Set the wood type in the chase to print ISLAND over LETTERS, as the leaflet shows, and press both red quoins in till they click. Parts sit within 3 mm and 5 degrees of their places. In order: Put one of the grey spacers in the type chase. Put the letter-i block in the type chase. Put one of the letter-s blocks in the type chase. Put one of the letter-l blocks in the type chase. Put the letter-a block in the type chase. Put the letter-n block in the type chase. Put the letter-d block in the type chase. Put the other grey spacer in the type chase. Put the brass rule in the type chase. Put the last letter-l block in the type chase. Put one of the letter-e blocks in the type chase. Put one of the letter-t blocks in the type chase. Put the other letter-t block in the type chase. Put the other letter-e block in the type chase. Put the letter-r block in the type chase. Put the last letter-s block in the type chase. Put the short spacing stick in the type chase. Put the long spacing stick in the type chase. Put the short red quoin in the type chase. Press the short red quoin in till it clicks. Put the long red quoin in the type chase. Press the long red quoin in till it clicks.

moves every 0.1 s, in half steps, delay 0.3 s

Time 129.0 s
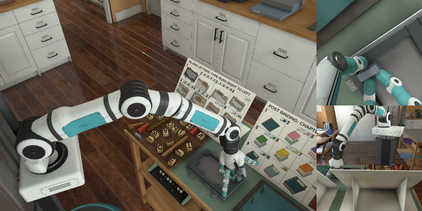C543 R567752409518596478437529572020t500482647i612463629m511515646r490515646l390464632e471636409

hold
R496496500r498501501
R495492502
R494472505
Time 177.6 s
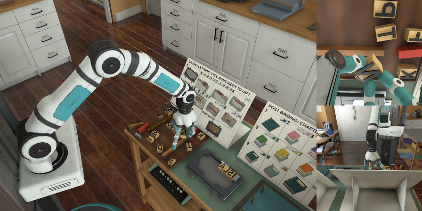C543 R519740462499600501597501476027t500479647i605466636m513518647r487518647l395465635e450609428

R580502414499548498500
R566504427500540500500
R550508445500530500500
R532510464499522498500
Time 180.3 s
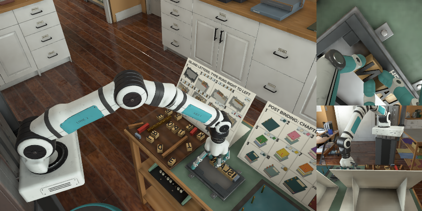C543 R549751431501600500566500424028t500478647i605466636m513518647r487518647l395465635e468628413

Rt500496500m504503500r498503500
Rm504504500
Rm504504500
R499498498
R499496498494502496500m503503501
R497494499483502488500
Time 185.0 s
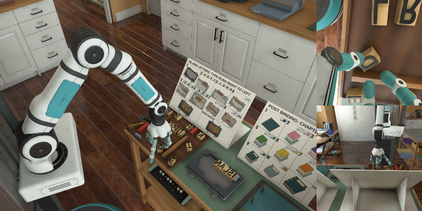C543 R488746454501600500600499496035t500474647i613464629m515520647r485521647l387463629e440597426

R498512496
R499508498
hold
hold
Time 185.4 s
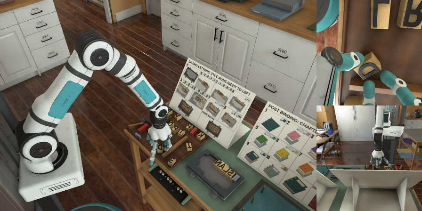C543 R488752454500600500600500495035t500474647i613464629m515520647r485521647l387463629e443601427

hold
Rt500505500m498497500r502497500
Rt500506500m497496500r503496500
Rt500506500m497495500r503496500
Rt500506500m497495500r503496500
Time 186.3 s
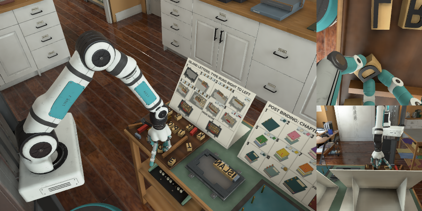C543 R488753454500600500600500495026t500479648i613464629m512517648r487517648l387463629e444602428

R498474496i496501503l503501502
R498460496l504501503
R505458496500502500500i498501502l503501502
R516468493500508500500i498501502l502501502
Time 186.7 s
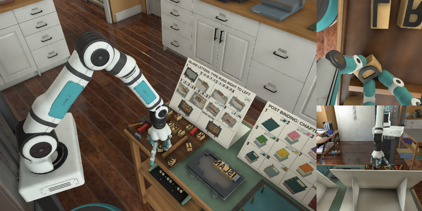C543 R488751454500600500600500495026t500479647i608465633m512517647r487517646l390464632e443601427

R534478487500514500500
R553482481500522500500
R574486475500530500500
R595488468500538500500
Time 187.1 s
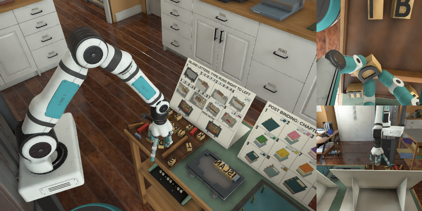C543 R490743453500600500600500491026t500479647i606466635m512517647r487517646l394466635e440597425

R606490463500544500500
R608494462500544500500
R606496463500544500500
R607498465499544498500
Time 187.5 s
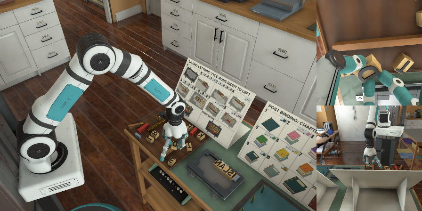C543 R508741447500600500594500467026t500479647i605466636m512517647r487517646l395466636e446600421

R599502466499540498500
R582506472499534498500
R561508479501526497500
R541512484501518497500
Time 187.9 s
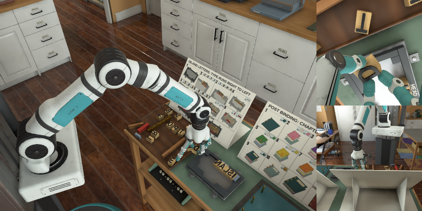C543 R532740440499600500578501438026t500479647i605466636m512517647r487517646l395466636e457610417

R522510490499510498500
hold
hold
hold
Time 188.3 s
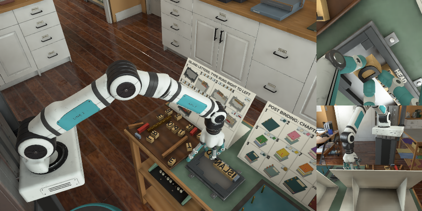C543 R544743436500600500566501425026t500479647i605466636m512517647r487517646l395466636e464620414

R499500498
R499502498
R499514498
R498526501502498499500
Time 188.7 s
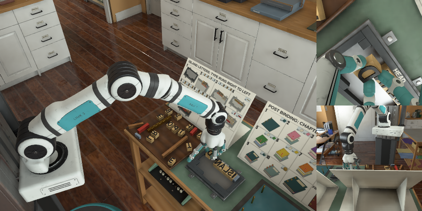C543 R545743435500600500565500424026t500479647i605466636m512517647r487517646l395466636e464621415

R498528501
R500522500
R500516500
R500508500
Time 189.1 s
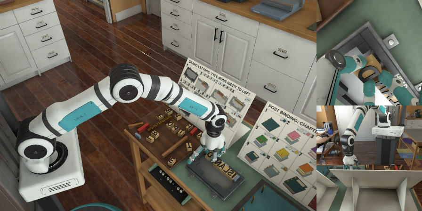C543 R545748436500600500566500425026t500479647i605466636m512517647r487517646l395466636e465624415

R500502500t500503499m499497499r500498500
hold
hold
Rt500501499m500498499r500499499
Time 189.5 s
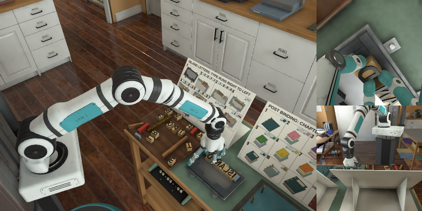C543 R545751436500600500566500425026t500480646i605466636m512517647r487517646l395466636e466626415

Rt500500499m501500500r500500499
Rt500499500
Rm501501500r499501500
Rt500499500m501502500r499501500
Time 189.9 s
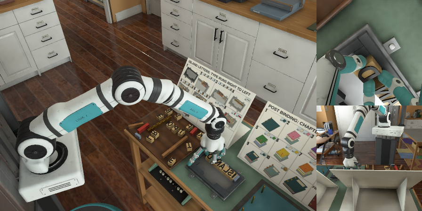C543 R545751436500600501566500425027t500479646i605466636m512517647r487518647l395466636e466626415

Rt500498500m502502500r499502500
Rt500495500m504504500r498503500
Rt500494501m504504501
Rm504504501
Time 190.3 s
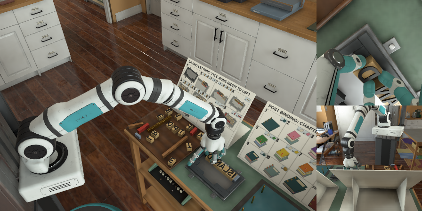C543 R546751436500600501566500425029t500479646i605466636m512518646r486519646l395466636e466626415

Rt500496501m503503501
R497498497494500496500m502503501
R495496498483502488500
R493494499475502478500t500499501m500500501
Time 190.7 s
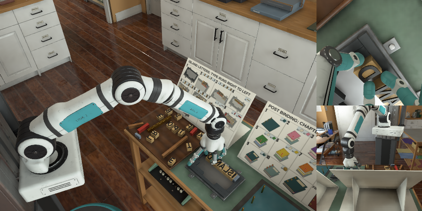C543 R546751436500600501566500425036t500474646i605466636m515521646r485521646l395466636e466626415

R494492501471500476500m499499500
R498494496476500480500
R508498488486500489500t500499501m499499499
R513502481
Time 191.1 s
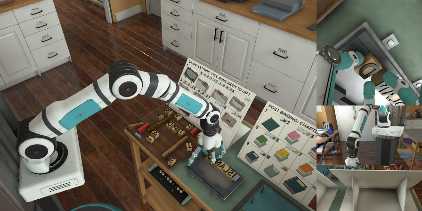C543 R545750436511599487564483425038t500473646i605466636m517523647r484521646l395466636e464623418

R514502478t500500501
R512498483499500498500t500501500
R508498488
R504498494t500501499m500500501
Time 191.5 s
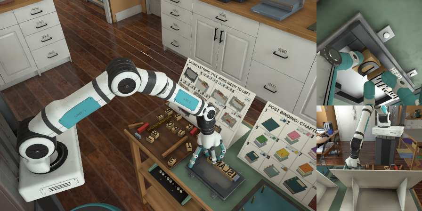C543 R547749433518596479563473427037t500473647i605466636m516521646r484521646l395466636e463622421

hold
Rm500500501
hold
hold
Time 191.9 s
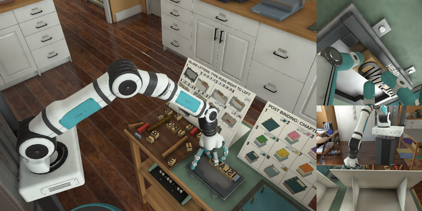C543 R549749431518596479563472427036t500474647i605466636m515521646r484521646l395466636e463623420

R497496499t500503500i508497494m498497500r502498500l493497493
R495492502t500504500m498496500r503496500
R495480502t500501500m499498499r500499500
R495468502500498500500t500506497i501500500m496495497r503496498l499500500
R488472503499490503500t500511495i494502505m493491495r506492496l503501503
R481482506496478506500t500500501i500500499m500500501r500500501l499500500
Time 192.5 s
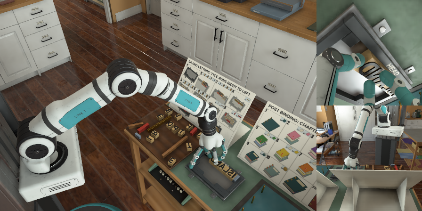C543 R548748432518596479563472427030t500477647i611464630m514519647r486519646l389464631e463622420

R470490511494460511500t500497502i502499498m501501501r499501501
R459490516493442514500t500495503m503504503r498503502
R446490522490424518500m502502501l496499497
R435492527488410523500i504499497
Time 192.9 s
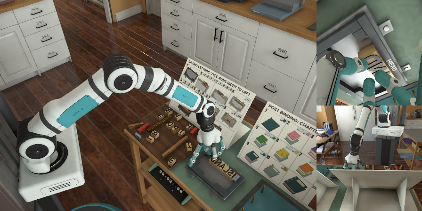C543 R545744434518596479572472436021t500482645i607465634m510514645r489516645l391464632e461618420

R430494529488402523500l499500499
R430494529490400522500
R430494529490400522500i501500499
R432496529490400522500
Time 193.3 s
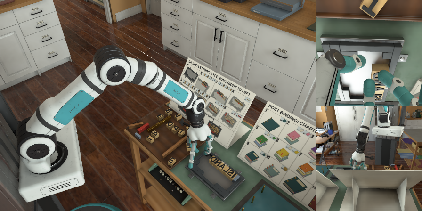C543 R533742439516597482598482492027t500479647i612464630m513517646r487517646l387464629e456612422

R430496529492400521500
R430496529493400519500
R432496529495400518500
R431498527495400518500
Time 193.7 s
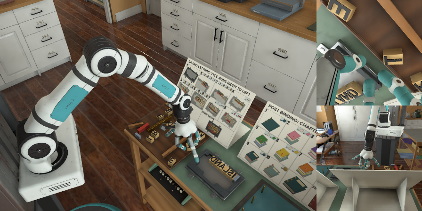C543 R518741446513598486577499563027t500479647i613464629m513517646r487517646l387464629e449605424

R431500527494400516500
R430500529496400515500
R430500529498398514500
R432500529499398513500
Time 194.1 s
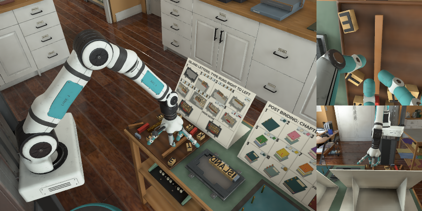C543 R504741452510599489521509597027t500479647i613464629m513517646r487517646l387464629e443600427

R429502528499398512500
R430502529499398512500
R430504529500398511500
R432504529502398510500
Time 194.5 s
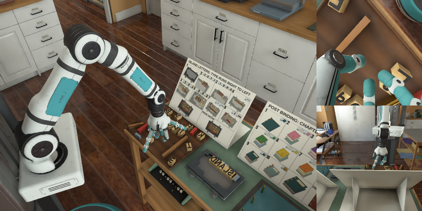C543 R489742459507600493446510584027t500479647i613464629m513517646r487517646l387464629e437596429

R432504529501398508500
R433504526503402507500
R440506523502414505500
R454506519504430505500
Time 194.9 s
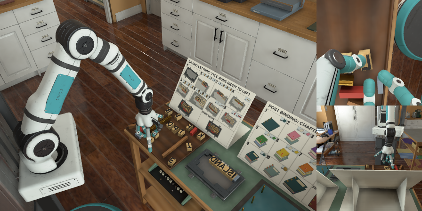C543 R472743467503600497401504512027t500479647i613464629m513517646r487517646l387464629e431594432

R468508512503452503500
R479508507503470501500
R488504503501484502500
hold
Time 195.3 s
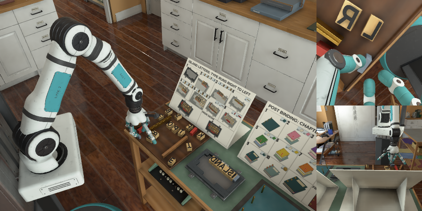C543 R461744472501600499409501458027t500479647i613464629m513517646r487517646l387464629e426593436

hold
R498498496500512500500
R499498498500526500500
R499498498500542500500
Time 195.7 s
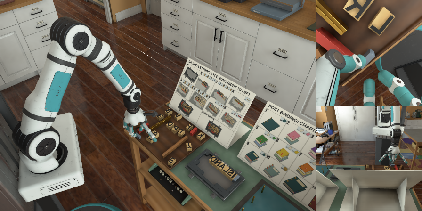C543 R458746474500600500416500445027t500479647i613464629m513517646r487517646l387464629e426594437

R499498498500560500500
R498496501500582500500
R496496502500596500500
R498498501500602500500
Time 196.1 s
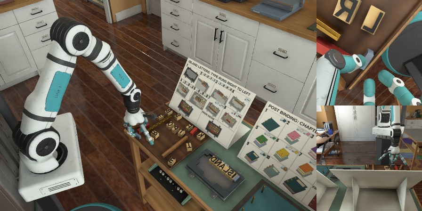C543 R458746474500600500408500461027t500479647i613464629m513517646r487517646l387464629e426594437

R498498501500604500500
R498498501500604500500
R498498501500604500500
R498498501500604500500
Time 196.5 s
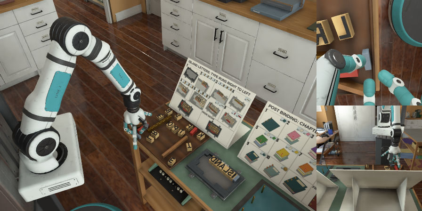C543 R458745474500600500408500538027t500479647i613464629m513517646r487517646l387464629e425594437

R498498501500604500500
R497500499500604500500
R497500499500602500500
R498498501500588500500
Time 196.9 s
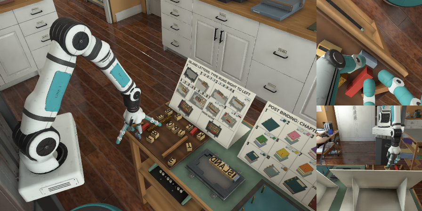C543 R458745475500600500462500593027t500479647i613464629m513517646r487517646l387464629e425594437

R498498501500572500500
R497500499500550500500
R497500499500532500500
R499498498502516499500
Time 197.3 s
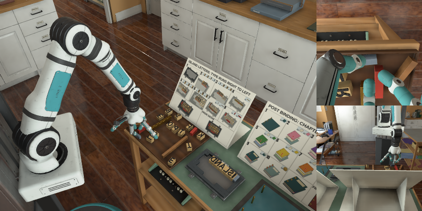C543 R458745476500600500532500595027t500479647i613464629m513517646r487517646l387464629e425594438

hold
R498498496500500500500
hold
hold
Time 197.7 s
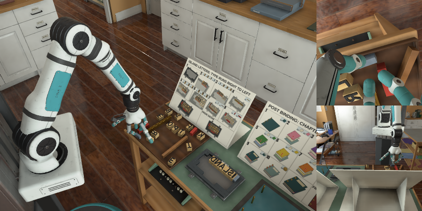C543 R458746476500600500551500586027t500479647i613464629m513517646r487517646l387464629e425594438

R500510500
R500524500
R500530500
R499528498
R499520498
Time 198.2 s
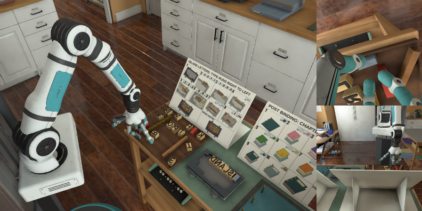C543 R458748476500600500551500586027t500479647i613464629m513517646r487517646l387464629e426595438

R499512498
R499504498
hold
hold
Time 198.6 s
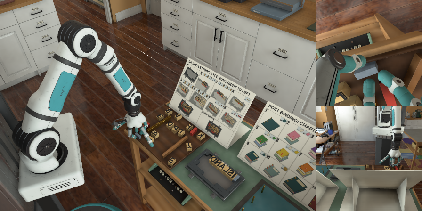C543 R458753476500600500551500586027t500479647i613464629m513517646r487517646l387464629e429599442

Rt500504500m498498500r502498500
Rt500505500m497497500r503496500
Rt500505500m497496500
Rt500505500m497496500r503496500
Rt500505500m497496500r503496500
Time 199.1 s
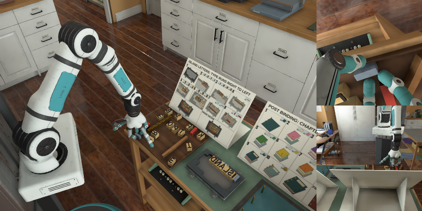C543 R458754476500600500551500586026t500479647i613464629m513517646r488517646l387464629e429599442

Rt500506500m498498500r503496500
Rt500501500m500500499r503496500
Rt500500499r503495500
Rt500505497i499500501m498496498r501498498
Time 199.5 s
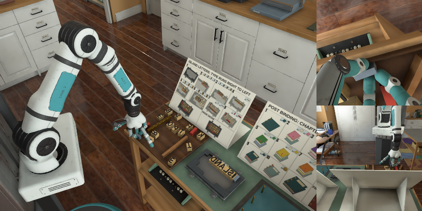C543 R458754476500600500551500586015t500486647i613464629m509513647r491512647l387464629e429599442

Rt500508496i495501504m497495498r501498497l504501504
Ri494502505l506502505
Rt500507497i494502505
R499494498i495502504l504501503
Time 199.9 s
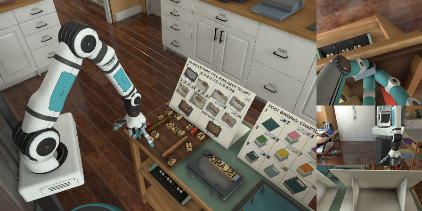C543 R458754476500600500551500586012t500485648i613464629m509513646r493509647l387464629e429599442

R499486498i495502504m499496499l506502504
R499474498i495502504r501497499l506502504
R499460498
R506458495500496500500t500505498
